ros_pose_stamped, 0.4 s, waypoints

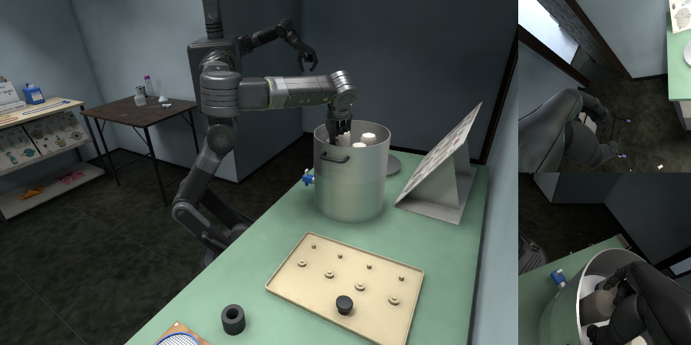R 354 -373 242, 0 1 -100, 21 98 1, 38, tips 15 10 124, 15 83 126, 7 44 74, -10 40 66, -21 39 60. L 383 330 340, 0 0 -100, -100 0 0, 26, tips 15 -26 124, 24 -67 125, 6 -67 125, -10 -41 66, -21 -39 60. Base. Camera 144 -1261 641, -3 88 -48, 100 -1 -8
right_pose: {position: {x: 0.3541, y: -0.3731, z: 0.2418}, orientation: {x: 0.108, y: 0.994, z: 0.003, w: 0.000}}
right_gripper: {position: 0.0380}
right_thumb: {thumb_x: 0.0152, thumb_y: 0.0103, thumb_z: 0.1242}
right_index: {index_x: 0.0154, index_y: 0.0828, index_z: 0.1255}
right_middle: {middle_x: 0.0066, middle_y: 0.0437, middle_z: 0.0742}
right_ring: {ring_x: -0.0100, ring_y: 0.0404, ring_z: 0.0661}
right_little: {little_x: -0.0211, little_y: 0.0389, little_z: 0.0598}
left_pose: {position: {x: 0.3834, y: 0.3303, z: 0.3401}, orientation: {x: 0.708, y: -0.706, z: 0.001, w: 0.000}}
left_gripper: {position: 0.0259}
left_thumb: {thumb_x: 0.0146, thumb_y: -0.0263, thumb_z: 0.1244}
left_index: {index_x: 0.0237, index_y: -0.0672, index_z: 0.1252}
left_middle: {middle_x: 0.0065, middle_y: -0.0672, middle_z: 0.1253}
left_ring: {ring_x: -0.0096, ring_y: -0.0407, ring_z: 0.0658}
left_little: {little_x: -0.0209, little_y: -0.0389, little_z: 0.0598}
base: {forward: 0.0000, left: 0.0000, turn_left: 0.000}

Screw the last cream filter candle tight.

right_pose: {position: {x: 0.3544, y: -0.3717, z: 0.2418}, orientation: {x: -0.353, y: 0.935, z: 0.003, w: 0.001}}
right_gripper: {position: 0.0378}
right_thumb: {thumb_x: 0.0156, thumb_y: 0.0106, thumb_z: 0.1242}
right_index: {index_x: 0.0154, index_y: 0.0830, index_z: 0.1255}
right_middle: {middle_x: 0.0066, middle_y: 0.0437, middle_z: 0.0743}
right_ring: {ring_x: -0.0101, ring_y: 0.0404, ring_z: 0.0661}
right_little: {little_x: -0.0210, little_y: 0.0393, little_z: 0.0596}
left_pose: {position: {x: 0.3844, y: 0.3305, z: 0.3397}, orientation: {x: 0.708, y: -0.706, z: 0.001, w: 0.002}}
left_gripper: {position: 0.0258}
left_thumb: {thumb_x: 0.0147, thumb_y: -0.0261, thumb_z: 0.1244}
left_index: {index_x: 0.0241, index_y: -0.0680, index_z: 0.1249}
left_middle: {middle_x: 0.0065, middle_y: -0.0673, middle_z: 0.1253}
left_ring: {ring_x: -0.0097, ring_y: -0.0408, ring_z: 0.0658}
left_little: {little_x: -0.0211, little_y: -0.0393, little_z: 0.0594}
base: {forward: 0.0001, left: 0.0001, turn_left: 0.000}
